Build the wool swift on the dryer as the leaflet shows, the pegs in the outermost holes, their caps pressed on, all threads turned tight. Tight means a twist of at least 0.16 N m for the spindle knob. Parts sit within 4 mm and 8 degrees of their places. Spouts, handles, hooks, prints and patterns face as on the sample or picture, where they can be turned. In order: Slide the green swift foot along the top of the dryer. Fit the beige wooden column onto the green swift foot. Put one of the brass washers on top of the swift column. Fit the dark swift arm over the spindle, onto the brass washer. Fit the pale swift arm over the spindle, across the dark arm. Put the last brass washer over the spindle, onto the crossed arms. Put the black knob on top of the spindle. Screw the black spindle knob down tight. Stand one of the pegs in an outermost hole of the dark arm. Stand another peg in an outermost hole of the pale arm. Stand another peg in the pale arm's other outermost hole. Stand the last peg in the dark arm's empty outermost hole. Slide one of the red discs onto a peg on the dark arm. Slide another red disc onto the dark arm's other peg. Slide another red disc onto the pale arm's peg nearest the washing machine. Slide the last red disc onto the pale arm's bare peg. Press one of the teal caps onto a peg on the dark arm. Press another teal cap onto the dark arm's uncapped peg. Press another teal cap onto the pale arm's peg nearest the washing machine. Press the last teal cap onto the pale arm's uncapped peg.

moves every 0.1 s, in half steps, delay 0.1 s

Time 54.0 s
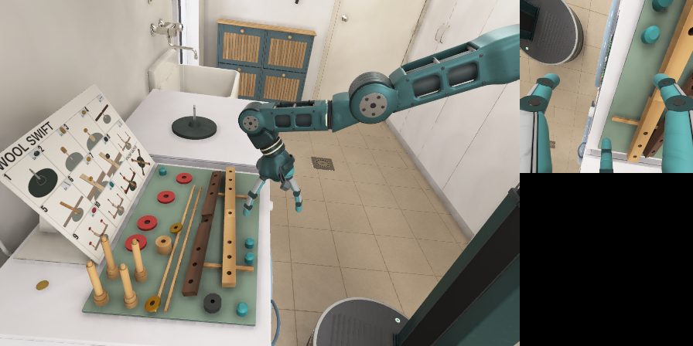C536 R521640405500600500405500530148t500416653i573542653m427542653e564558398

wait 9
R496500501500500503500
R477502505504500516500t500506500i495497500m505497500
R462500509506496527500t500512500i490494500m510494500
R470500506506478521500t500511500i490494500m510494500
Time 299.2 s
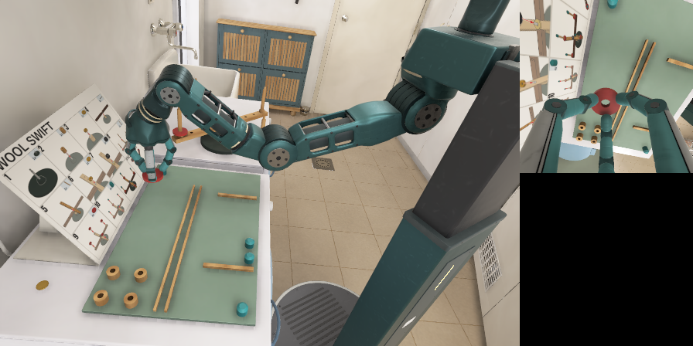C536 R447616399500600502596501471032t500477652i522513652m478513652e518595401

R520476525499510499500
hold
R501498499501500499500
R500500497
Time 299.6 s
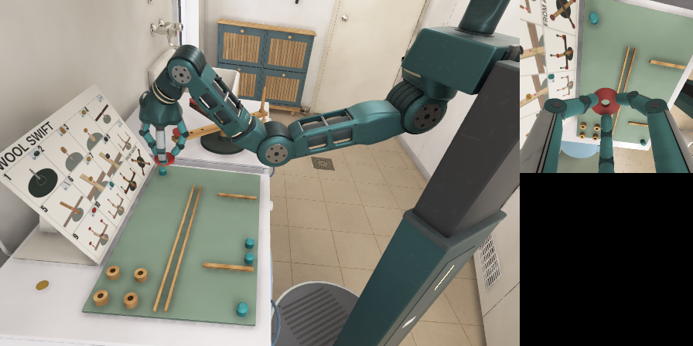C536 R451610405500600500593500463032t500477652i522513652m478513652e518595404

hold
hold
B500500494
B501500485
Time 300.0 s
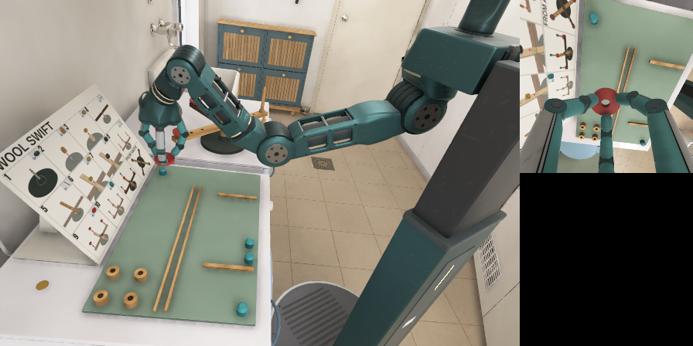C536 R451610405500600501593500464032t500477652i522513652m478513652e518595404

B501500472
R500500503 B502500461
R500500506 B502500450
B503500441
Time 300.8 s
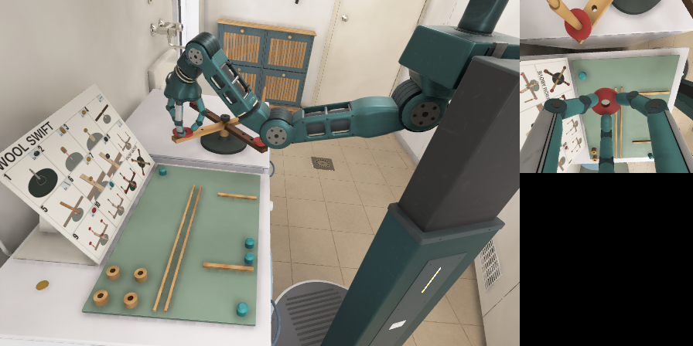C536 R458610446501600501581500442032t500477652i522513652m478513652e522595427

R501500501 B503500416
B504500416
B504500416
B504500420
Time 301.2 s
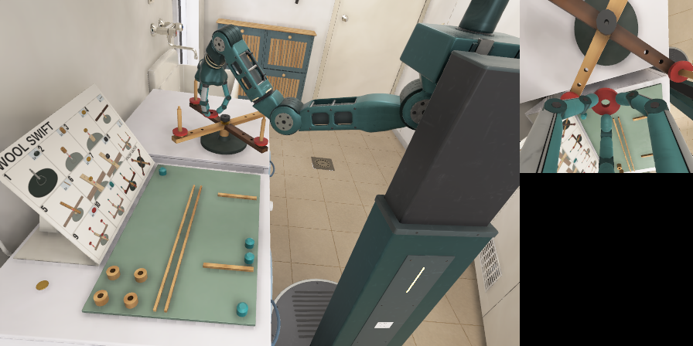C536 R474610481501600501565500424032t500477652i522513652m478513652e532595448

B503500425
B503500432
B502500439
R500500497 B502500448
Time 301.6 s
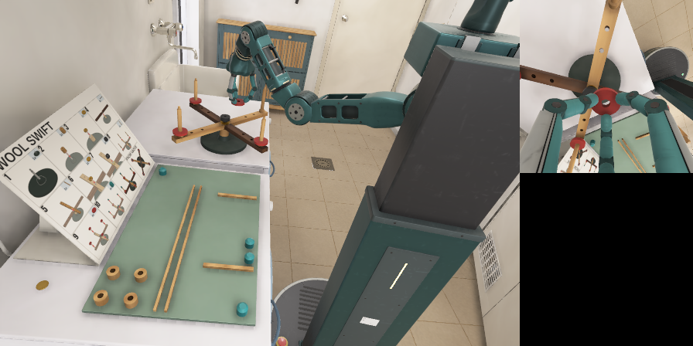C536 R495610509501600500547500412032t500477652i522513652m478513652e544595464

R497500497 B502500458
B502500469
B501500480
hold
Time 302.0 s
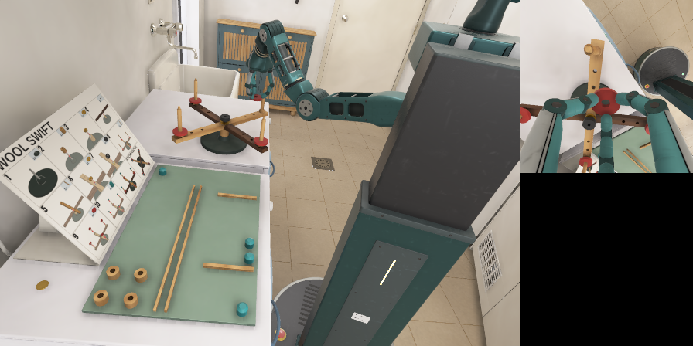C536 R509610523501600500536500407032t500477652i522513652m478513652e553595472

R497498497
hold
hold
hold
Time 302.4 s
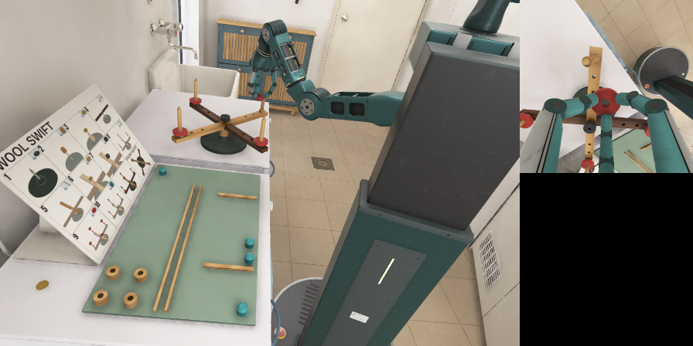C536 R511610524501600500534500406032t500477652i522513652m478513652e554595473

hold
R500482508500502500500
R501466521500506500500
R504458543499514501500
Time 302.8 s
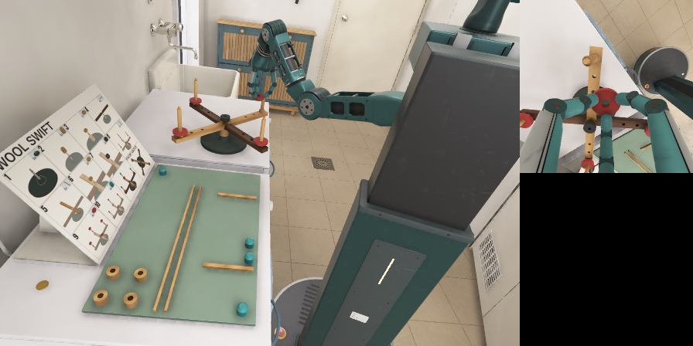C536 R511609524501600500534500406032t500477652i522513652m478513652e554594473

R508464558499518501500
R509472557500518503500
R509482541501512501500
R505492523501508501500
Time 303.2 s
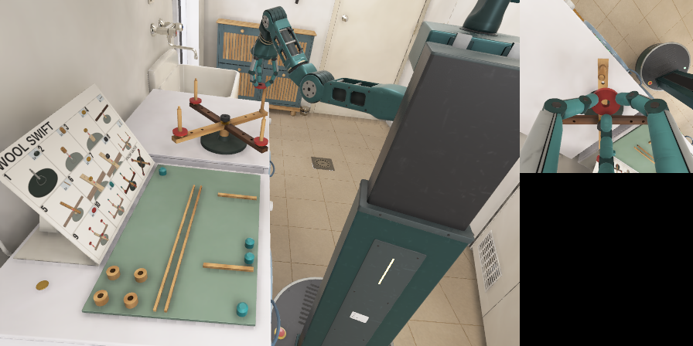C536 R512602534500600499524499403032t500477652i522513652m478513652e554581479

R501496507
hold
hold
hold
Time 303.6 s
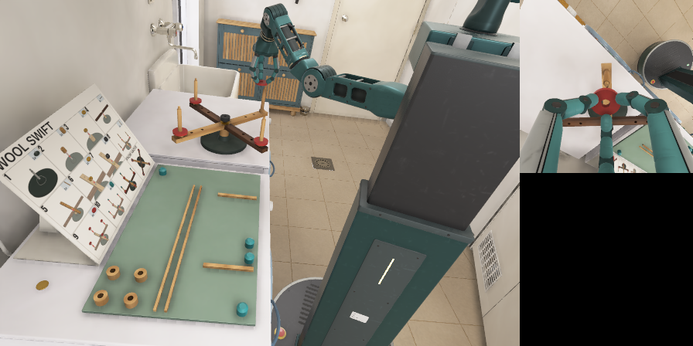C536 R512601537500600500520500402032t500477652i522513652m478513652e555579480

hold
R512500510
R523502519
R526508519
R518512513
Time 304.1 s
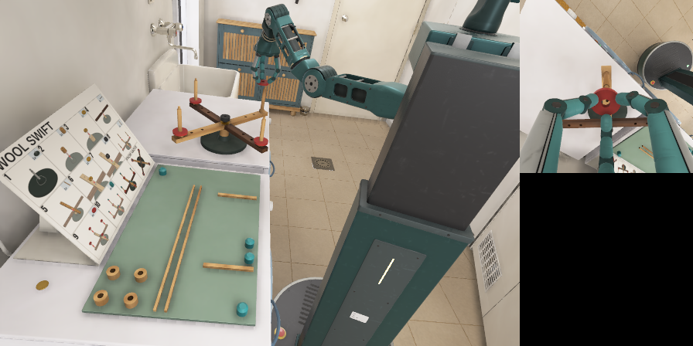C536 R515601539500600500521500402032t500477652i522513652m478513652e556579481

R508516506
R504518502
R501524499
R500526500
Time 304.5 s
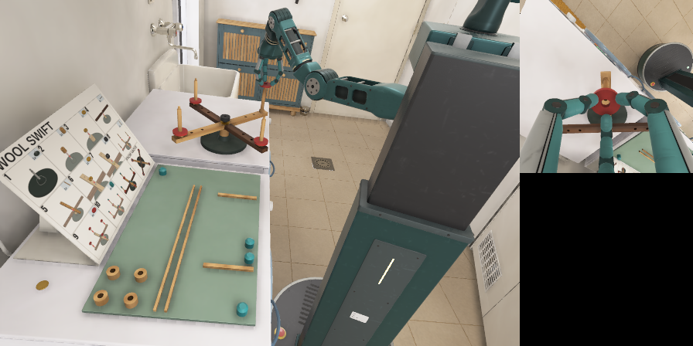C536 R517604541500600500521500402032t500477652i522513652m478513652e558582482

R500532500
R500532500
R500522497
hold
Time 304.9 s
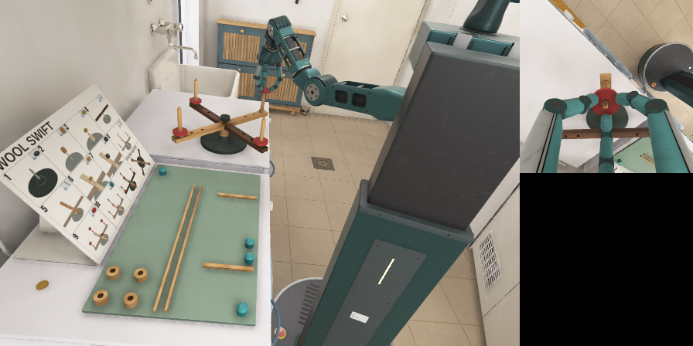C536 R517610541500600500521500402032t500477652i522513652m478513652e558586481

R500500500
hold
R500504500
R500526500
R500552500
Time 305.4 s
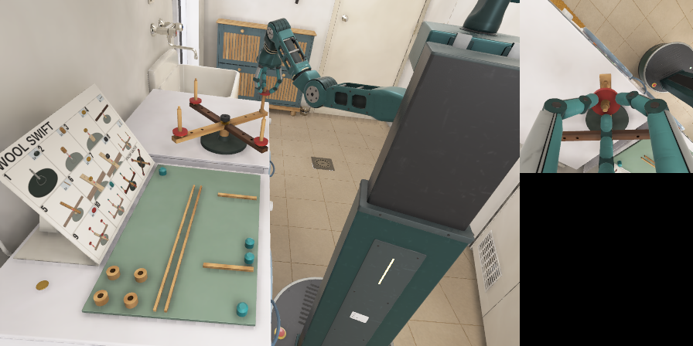C536 R517611540500600500521500402032t500477652i522513652m478513652e558587481

R501572499
R501576499
R500564497
R500542497
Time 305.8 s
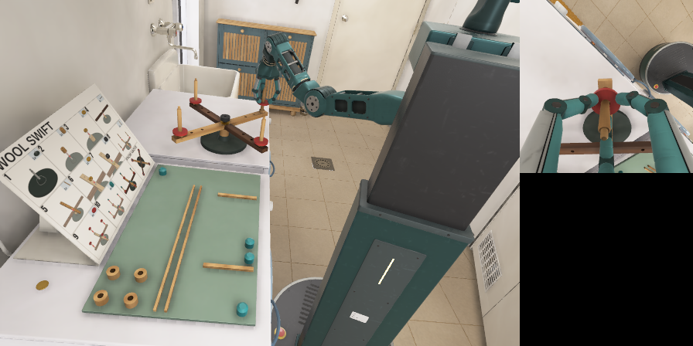C536 R517624540500600500521500402032t500477652i522513652m478513652e560596479

R501522499t500504498i492495496m508495496
R500510500t500494500i502501499m498501499
Rt500487501i510506500m491505500
R500500500t500486501i512507501m489506501
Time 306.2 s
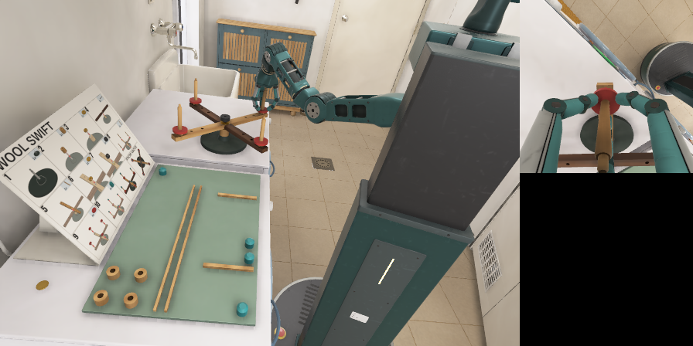C536 R517630540500600500521500402033t500476651i521512652m478513652e561599478

Rt500491501i509505501
Rt500497500
hold
hold
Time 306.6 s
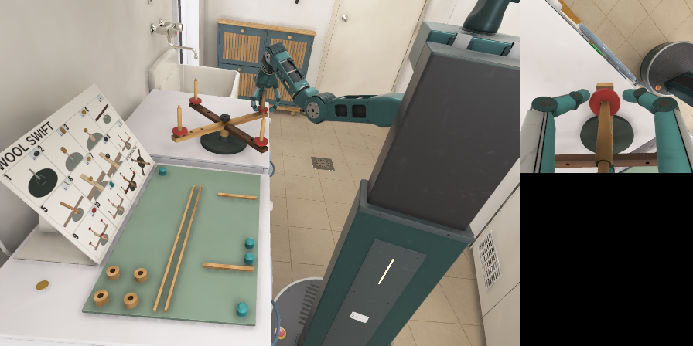C536 R517630540500600500521500402057t500463653i532518652m468518653e561599478

hold
hold
hold
hold
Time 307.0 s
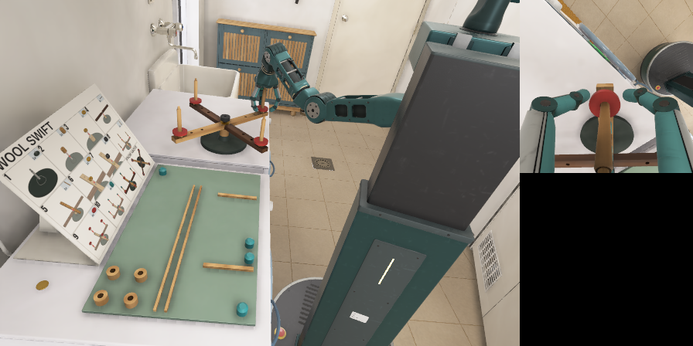C536 R517630540500600500521500402058t500463652i532519652m468519653e561599478

hold
hold
hold
hold
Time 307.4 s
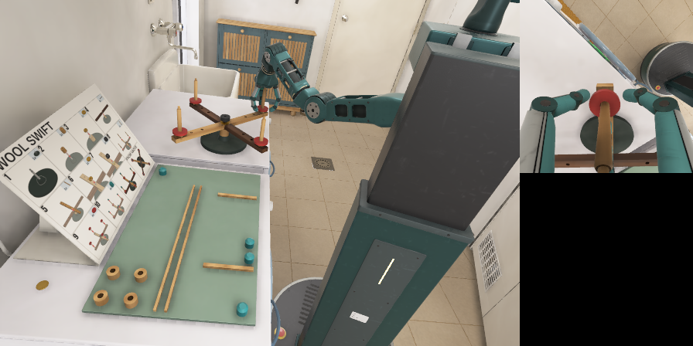C536 R517630540500600500521500402058t500463652i532519652m468519653e561599478

R500468500
R500434500t500502500i498499500m503498500
R499404501t500508500i493496500m507496500
R493398496500498500500t500512500i490494500m510494500
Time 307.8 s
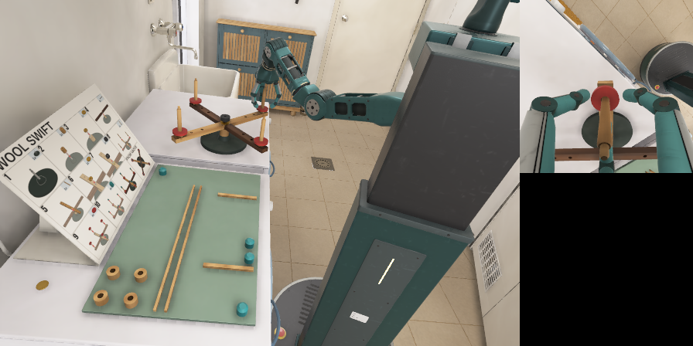C536 R517624540500600500521500402057t500463652i532519652m468518653e560596479

R464412482504494502500t500503499i496497499m504498499
R435442465506492503500t500501500i499499500m501499500
R425474461506490503500t500501500i499500500m501500500
R437492465506492503500t500506499i494497498m506496498
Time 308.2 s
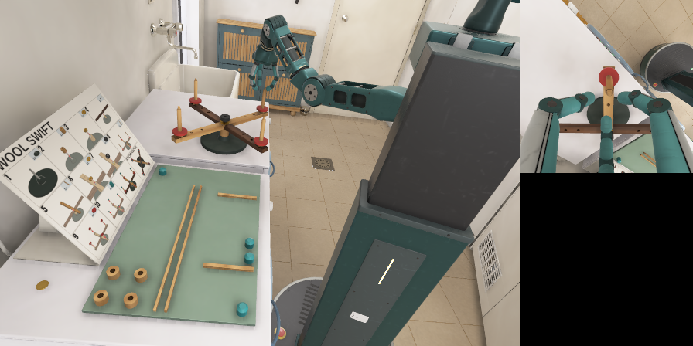C536 R510607537498600502524502403041t500470652i525514652m475514652e555584478

R465502480t500501500i499499500m502499500
Rt500501500i499499500m501499500
R501500501t500504499i495497498m505497498
Rt500499500i500500501m500500501
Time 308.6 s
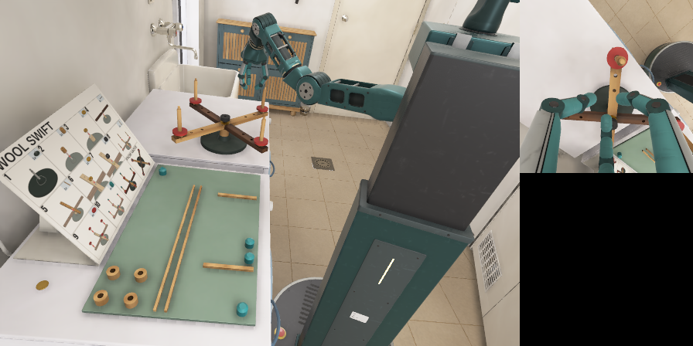C536 R502606532497600505527505404035t500474652i523513652m478513652e551583475

Rt500503499i495497498m505497498
Rt500499501i501501501m499501501 B504500507
Rt500504499i495497498m505497498 B510500519
R500500500t500499501i502501501m497502501 B518501534
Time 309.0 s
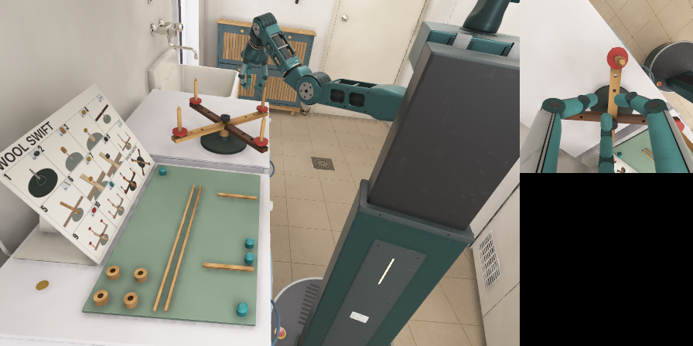C536 R501606532497600505527505404028t500476651i519511651m481511651e551583475

R500502503500498500500i502501501m497502501 B525501547
R499502501 B531502558
R499502501i502501501m498501501 B536502567
B539503574
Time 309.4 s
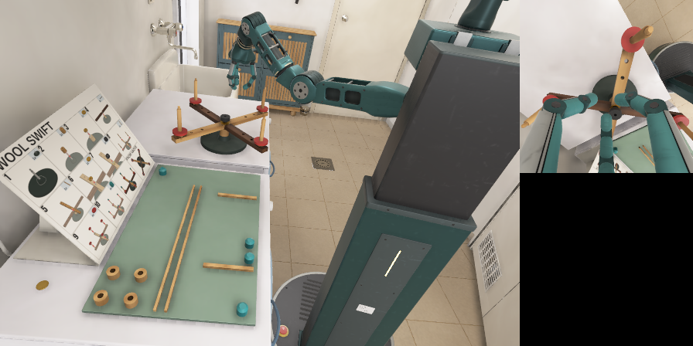C536 R488606527496600504540505408032t500475652i521512652m479512652e544583476

R499500499 B541503577
B542503579
B541503576
B539503572
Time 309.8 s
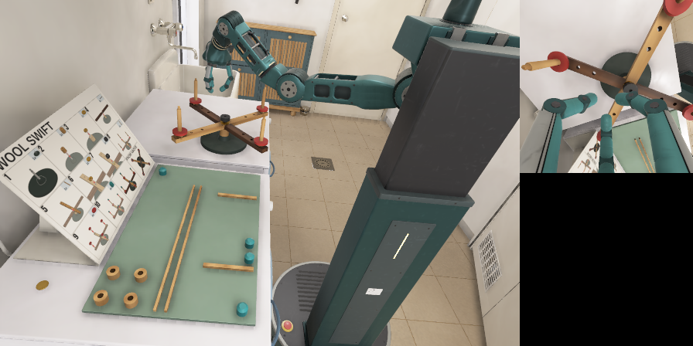C536 R467606514496600503559505419033t500475652i521512652m478513652e533583477

B535502565
B530502555
B523501545
R503498500 B516501532
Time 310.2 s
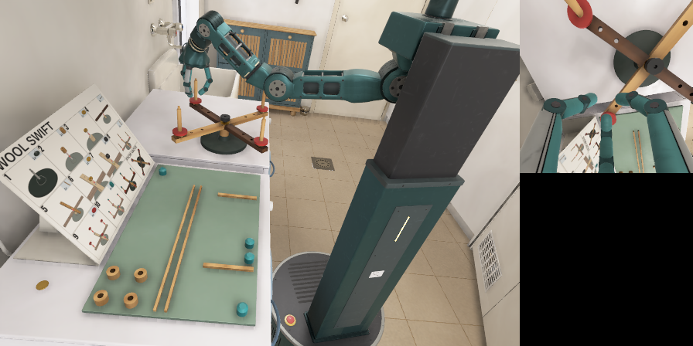C536 R451606500495600502573505432033t500475652i521512652m478513652e523583476

B509501517
R503498500
R501498501
R501500501
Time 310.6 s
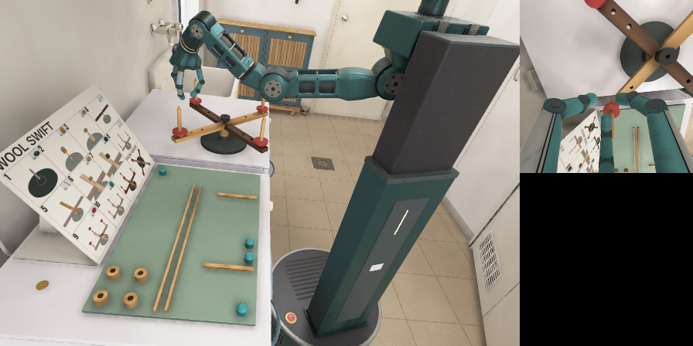C536 R447606495495600502577505437033t500475652i521512652m478513652e520583475

hold
hold
hold
hold
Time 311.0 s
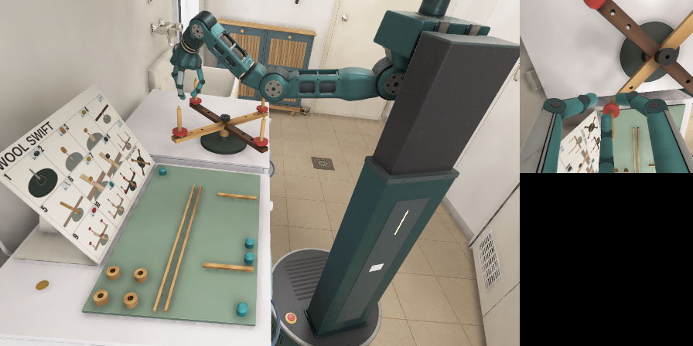C536 R447606495495600502577505437033t500475652i521512652m478513652e520583475

hold
R492472483501498501500 B500500500
R483444464501496504500
R475428438501492507500
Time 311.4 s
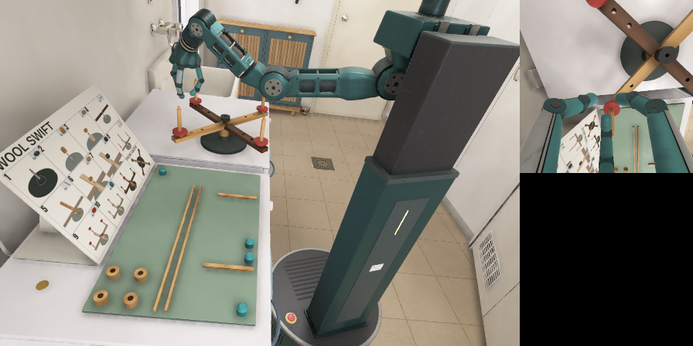C536 R446603493494600502578506437033t500475652i521512652m478513652e519582475

R474436417501488507500
R475454397501484510500
R477474387502484511500
R480492385501484513500
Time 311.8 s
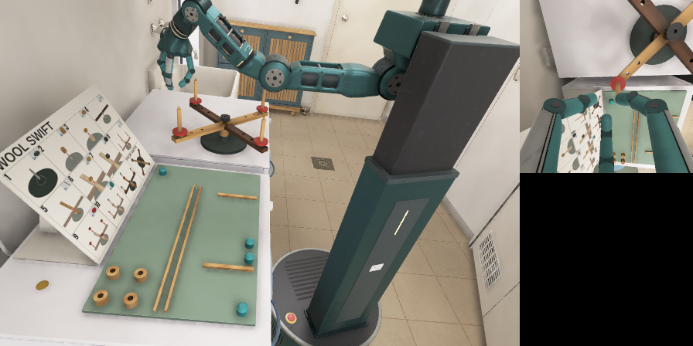C536 R440592475488599503582511445033t500475652i521512652m478513652e517572466

R482502385500482511500
R487526389498484510500
R489550403500486508500
R489582433501490507500
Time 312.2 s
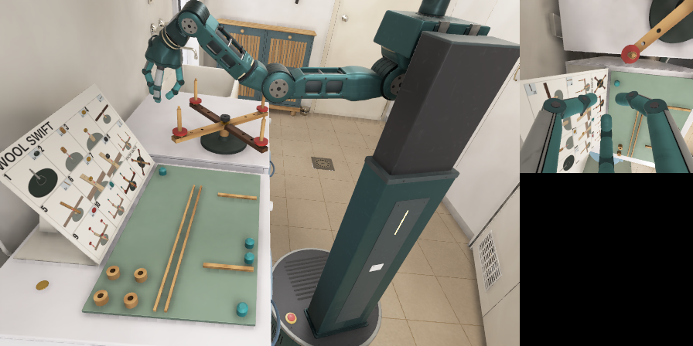C536 R437594452480598501587518454033t500475652i521512652m478513652e518574453

R491604464
R495618486499498501500
R500618494
R506620497499498501500
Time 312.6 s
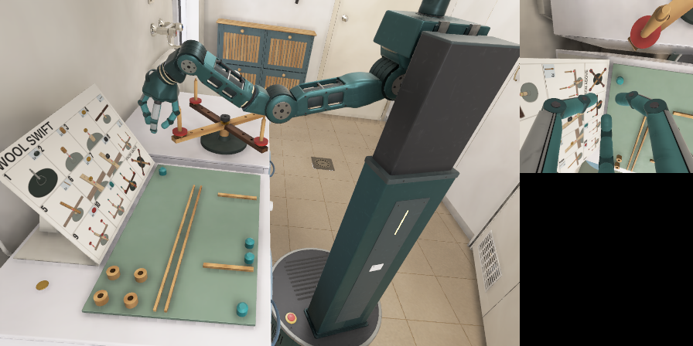C536 R435615445478598501588520458033t500475652i521512652m478513652e522588448

R511614498
R513598499
R511574500
R506542500
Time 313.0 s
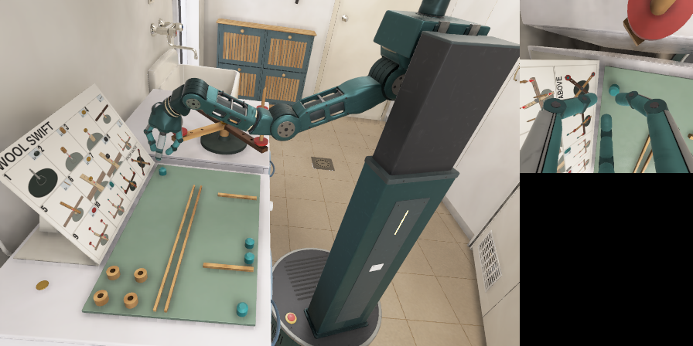C536 R437637445478597500588520458033t500475652i521512652m478513652e527602449

R503516500
hold
hold
R501526499
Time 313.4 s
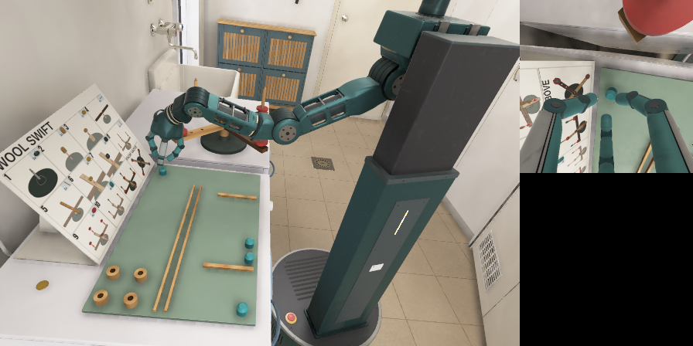C536 R437641445477597500588521458033t500475652i521512652m478513652e529605449

R501552499t500502500i498499500m502499500
R501560499t500504500i496498500m504498500
R499544499t500505500
R500524500t500504500i496498500m504498500
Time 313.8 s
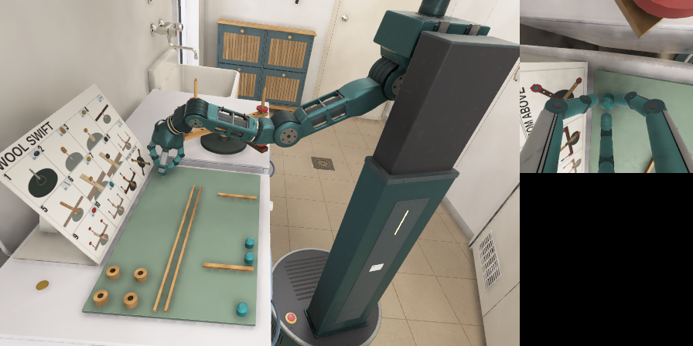C536 R438650444478597500588520458028t500478652i519511652m480511652e530608450

Rt500504500i496498500m504498500
Rt500504500i496498500m504498500
R500502500t500499500i498499500m501500500
Rt500512494i485491491m516491491
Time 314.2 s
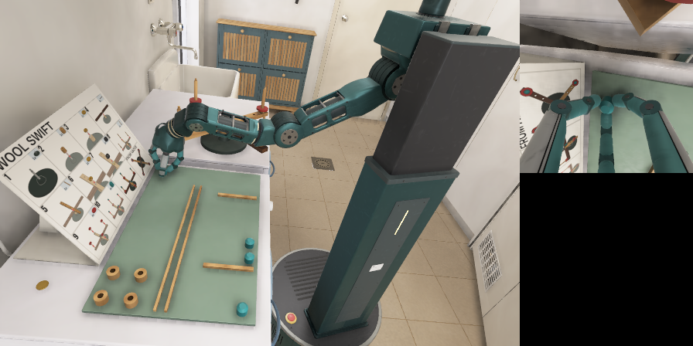C536 R438652444477597500588521458021t500481653i516509653m483510653e530608450

Rt500524486i471483479m530483478
Rt500533478i462478466m539478465
Rt500531479i463479468m538478467
R500498500
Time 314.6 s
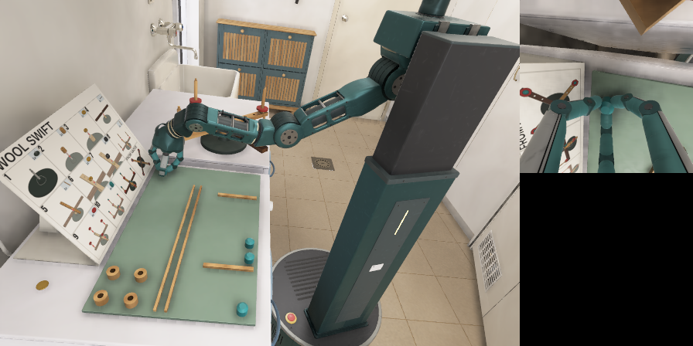C536 R438652444478597500588520458017t500484651i514508651m485509651e530608450

R500482500t500530480
R497460500
R493428501
R490406504
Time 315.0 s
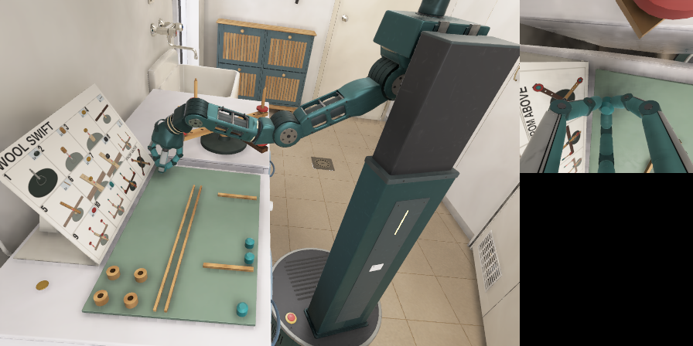C536 R437647444478597500588520458017t500484651i514508651m485509651e530608450

R489390505
R490388507500502500500
R495386510
R498388516
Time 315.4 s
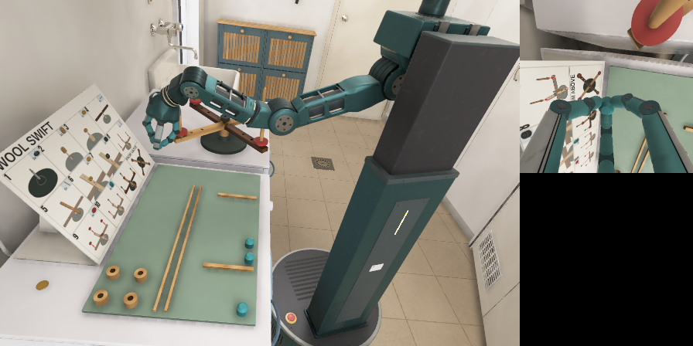C536 R435625445477597500588521457017t500484651i514508651m485509651e525598449

R499398534500502497500
R498412554500504497500
R495442582500506497500
R493468600500508497500
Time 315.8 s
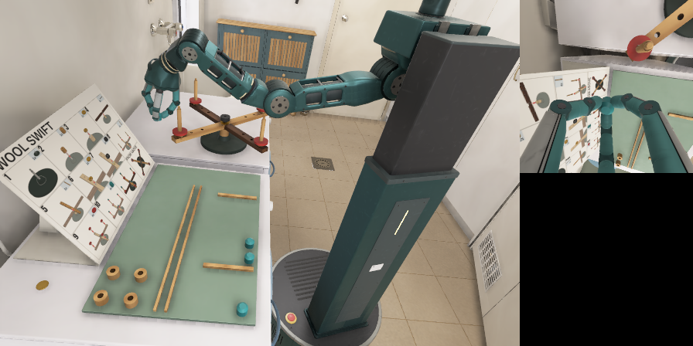C536 R435605453478598501587520456017t500484651i514508651m485509651e521585452

R494488613500510497500
R495494612500510497500
R499498613500510497500
R503498612499508499500
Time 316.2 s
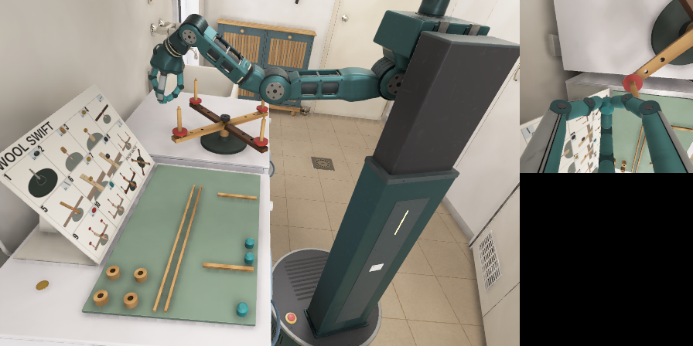C536 R434602476481598502585518450017t500484651i514508651m485509651e519580464

R508500611500508500500
R512498612500510500500
R515498612500510497500
R519498611500510497500
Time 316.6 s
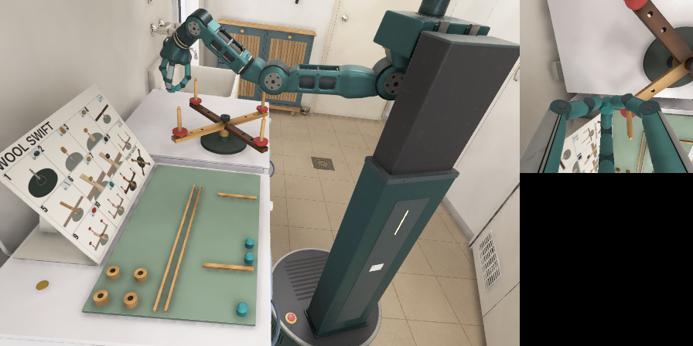C536 R436602499482598503581517444017t500484651i514508651m485509651e519578476

R525498608500510500500
R529496607500510500500
R535494607500510500500
R536492603500508500500
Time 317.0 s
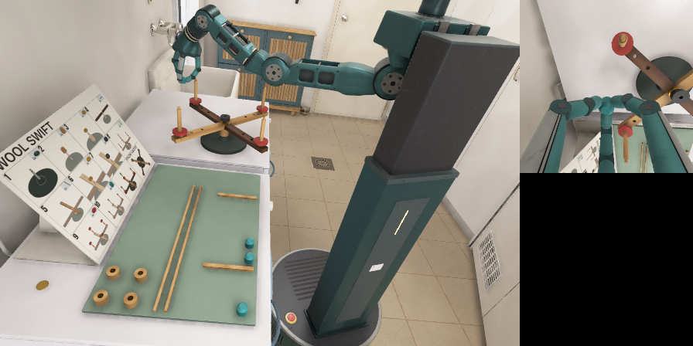C536 R441602521483599504578516439017t500484651i514508651m485509651e521575489

R534494586500506500500
R528494565501504499500
R517496533
hold
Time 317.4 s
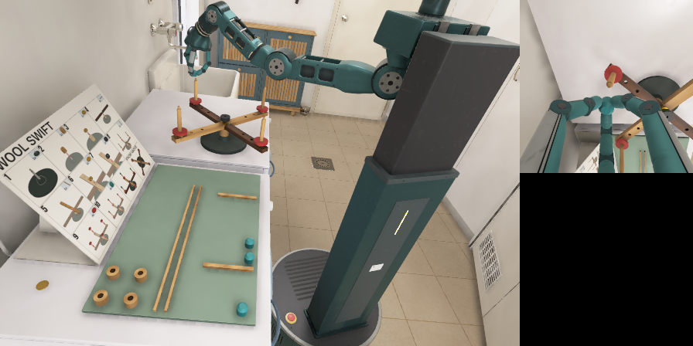C536 R448601538484599504575515436017t500484651i514508651m485509651e525574498

hold
R499500499
hold
hold
R501504516499500499500
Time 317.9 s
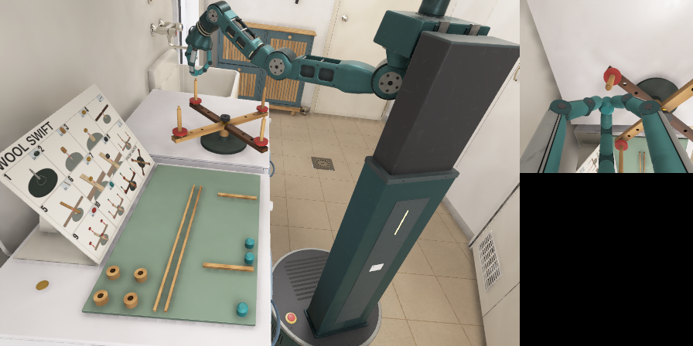C536 R448601538484599505575515436017t500484651i514508651m485509651e525574499

R499510528497500497500
R499516528
R501518516t500529481i464480468
R500518506
